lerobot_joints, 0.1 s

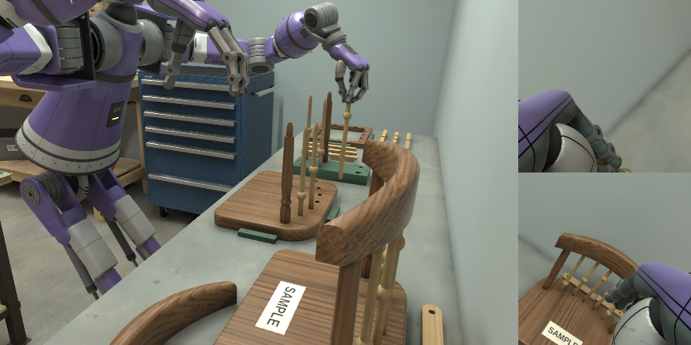R joints 116 75 -57 111 -101 90 -146, 487 -337 368, 0 0 -100, 100 -1 0, 96, tips 15 -12 123, 21 106 124, 4 106 125, -13 107 122. L joints 104 43 -56 89 64 -80 22, 626 198 279, 0 0 -100, -96 28 0, 0, tips 16 -39 124, 24 -50 126, 6 -56 125, -10 -42 59. Torso joints 416. Base. Camera 761 -858 448, -31 88 -35, 94 34 2
{"right_j1.pos": 116.3, "right_j2.pos": 74.5, "right_j3.pos": -56.7, "right_j4.pos": 111.3, "right_j5.pos": -100.8, "right_j6.pos": 90.2, "right_j7.pos": -145.6, "right_grip.pos": 100, "right_thumb_x.pos": 15.0, "right_thumb_y.pos": -12.0, "right_thumb_z.pos": 123.1, "right_index_x.pos": 21.1, "right_index_y.pos": 105.6, "right_index_z.pos": 124.2, "right_middle_x.pos": 4.0, "right_middle_y.pos": 106.3, "right_middle_z.pos": 125.3, "right_ring_x.pos": -12.5, "right_ring_y.pos": 106.7, "right_ring_z.pos": 121.6, "left_j1.pos": 104.1, "left_j2.pos": 43.3, "left_j3.pos": -55.7, "left_j4.pos": 88.8, "left_j5.pos": 64.3, "left_j6.pos": -80.3, "left_j7.pos": 22.0, "left_grip.pos": 0, "left_thumb_x.pos": 15.6, "left_thumb_y.pos": -38.7, "left_thumb_z.pos": 124.1, "left_index_x.pos": 23.8, "left_index_y.pos": -49.8, "left_index_z.pos": 125.6, "left_middle_x.pos": 5.8, "left_middle_y.pos": -55.8, "left_middle_z.pos": 125.2, "left_ring_x.pos": -10.3, "left_ring_y.pos": -41.6, "left_ring_z.pos": 59.0, "t1.pos": 416.4, "forward.pos": 0.0, "left.pos": 0.0, "turn_left.pos": 0.0}

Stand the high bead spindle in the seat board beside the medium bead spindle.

{"right_j1.pos": 116.3, "right_j2.pos": 74.6, "right_j3.pos": -56.7, "right_j4.pos": 111.3, "right_j5.pos": -100.7, "right_j6.pos": 90.2, "right_j7.pos": -145.6, "right_grip.pos": 100, "right_thumb_x.pos": 14.9, "right_thumb_y.pos": -12.0, "right_thumb_z.pos": 123.1, "right_index_x.pos": 21.1, "right_index_y.pos": 105.6, "right_index_z.pos": 124.3, "right_middle_x.pos": 3.9, "right_middle_y.pos": 106.3, "right_middle_z.pos": 125.3, "right_ring_x.pos": -12.6, "right_ring_y.pos": 106.7, "right_ring_z.pos": 121.6, "left_j1.pos": 104.7, "left_j2.pos": 39.0, "left_j3.pos": -57.4, "left_j4.pos": 92.4, "left_j5.pos": 61.3, "left_j6.pos": -82.6, "left_j7.pos": 29.4, "left_grip.pos": 0, "left_thumb_x.pos": 14.6, "left_thumb_y.pos": -44.1, "left_thumb_z.pos": 122.4, "left_index_x.pos": 23.1, "left_index_y.pos": -48.7, "left_index_z.pos": 124.9, "left_middle_x.pos": 6.0, "left_middle_y.pos": -52.3, "left_middle_z.pos": 123.5, "left_ring_x.pos": -10.4, "left_ring_y.pos": -41.1, "left_ring_z.pos": 58.8, "t1.pos": 416.3, "forward.pos": 0.0, "left.pos": 0.0, "turn_left.pos": 0.0}
